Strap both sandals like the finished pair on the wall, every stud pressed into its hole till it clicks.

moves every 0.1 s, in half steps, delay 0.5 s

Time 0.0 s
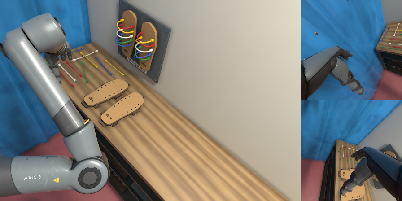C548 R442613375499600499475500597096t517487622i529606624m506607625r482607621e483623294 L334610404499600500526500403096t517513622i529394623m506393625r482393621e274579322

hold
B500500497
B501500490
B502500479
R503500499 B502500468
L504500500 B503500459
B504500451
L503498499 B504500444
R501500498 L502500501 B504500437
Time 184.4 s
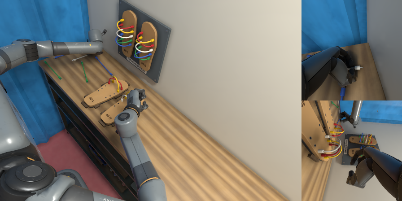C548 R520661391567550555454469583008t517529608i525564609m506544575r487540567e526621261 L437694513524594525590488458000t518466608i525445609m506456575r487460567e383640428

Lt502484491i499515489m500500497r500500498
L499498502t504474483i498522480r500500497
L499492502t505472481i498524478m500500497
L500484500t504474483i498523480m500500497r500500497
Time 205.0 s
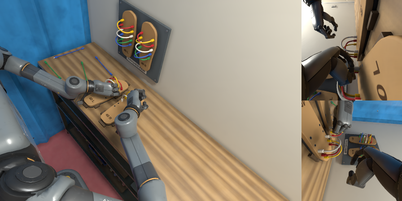C548 R520660391567550555454469583008t517529608i525564609m506544575r487540567e526621261 L485683421551553567414530541000t518462608i524449610m506455563r486457557e355647418

R567454522497478501500 Lt499508500i501487500m500500506r500502508
R571456503500468500500 Lt499510501i501487501m500500506r500501507
R563476475498462499500 Lt500508501m500500505
R539504439497460501500 L498498495t500503500i500498500
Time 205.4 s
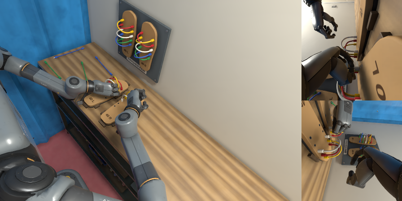C548 R522659392566550556452469582008t517529608i525564609m506544575r487540567e526620261 L485683421551554567414530541000t518463608i524449610m506455563r486457557e354646419

R508524416502462501500 L493496487
R480536413504470500500 L482490475498498499500t500499500e488490501
R464540422503478499500 L471480469495496497500e482484500
R467534442500484500500 L471462482486484493500
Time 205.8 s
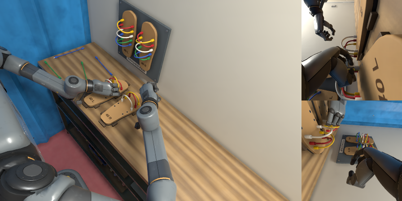C548 R535651395554551567437470572008t517529608i525564609m506544575r487540567e524624256 L484683422551554567414530541007t517470607i525437609m506456572r487460566e354646419

R476524465500490500500 L478444502473470486500
R486514484 L490430528461458479500
L497422548451450472500
L493424555449448468500e511518497
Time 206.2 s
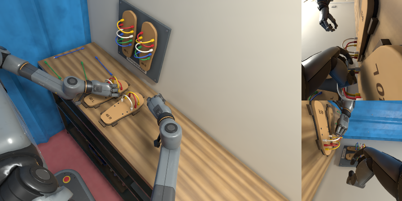C548 R536656377535550579422470554008t517529608i525564609m506544575r487540567e515636242 L482681417550555567414531540009t517471607i525436609m506456575r487459567e352644419

L484432557446446469500e512520495
L474442554444446473500e510522494
L464454551443448475500e512522490
L456466549441448478500e510524489
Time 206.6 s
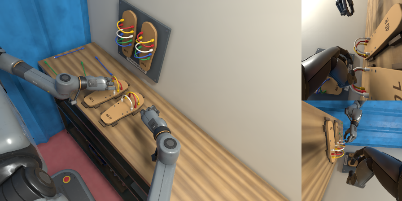C548 R532660370531550581418470549008t517529608i525564609m506544575r487540567e512637238 L477668420542565564413548509008t517471607i525436609m506456575r487459567e350645417

L451476549438448481500e511526488
L450490548435452486500e511526488
L450508548434458492500
L461532556433470498500
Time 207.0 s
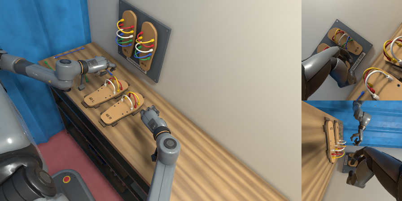C548 R532660370531550581418470549008t517529608i525564609m506544575r487540567e512637238 L473654432535580548432557454008t517471607i525436609m506456575r487459567e352649416

L479554566436486505500
L506574574452506506500
L531586575468520506500
L544594571486528506500
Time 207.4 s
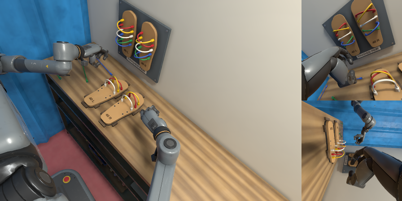C548 R532660370531550581418470549008t517529608i525564609m506544575r487540567e512637238 L462651441534592518463531412008t517471607i525436609m506456575r487459567e354654413

L550594560500532504500
L540584544505526503500
L524570526506516501500
L512550511507508499500
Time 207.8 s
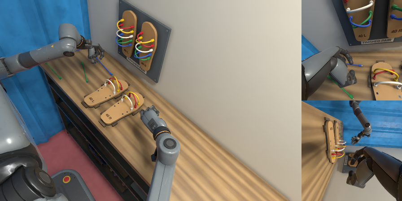C548 R532660370531550581418470549008t517529608i525564609m506544575r487540567e512637238 L460664455530593479467490406008t517471607i525436609m506456575r487459567e360657414

L504532502
L500514500
hold
hold
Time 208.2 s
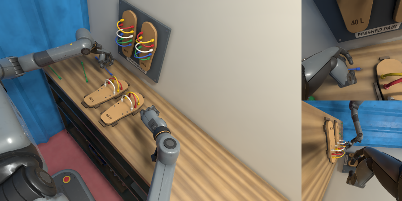C548 R532660370531550581419470550008t517529608i525564609m506544575r487540567e512637238 L469683466522593471450485415008t517471607i525436609m506456575r487459567e368658416

hold
L500502500
L500508500
L501510498
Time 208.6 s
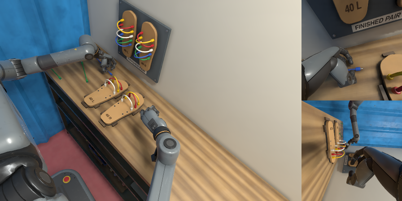C548 R532660370531550581418470549008t517529608i525564609m506544575r487540567e512637238 L469689467521594473448487416008t517471607i525436609m506456575r487459567e369659415

L501510498
L501512498
L500512500
L500510500
L500510500
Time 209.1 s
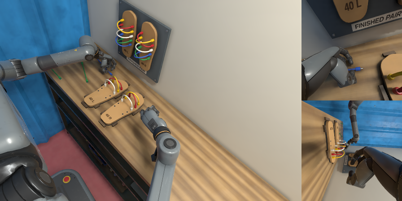C548 R532660370531550581418470549008t517529608i525564609m506544575r487540567e512637238 L470691467521594473448488416008t517471607i525436609m506456575r487459567e369659414

L500510500
L500514500
L500500500
L498498499
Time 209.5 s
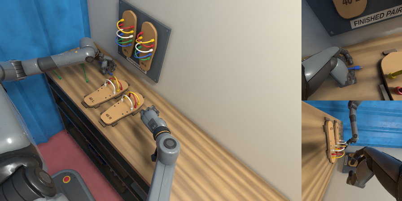C548 R532660370531550581418470549008t517529608i525564609m506544575r487540567e512637238 L470693467521594473448488416008t517471607i525436609m506456575r487459567e369660414

hold
hold
hold
hold
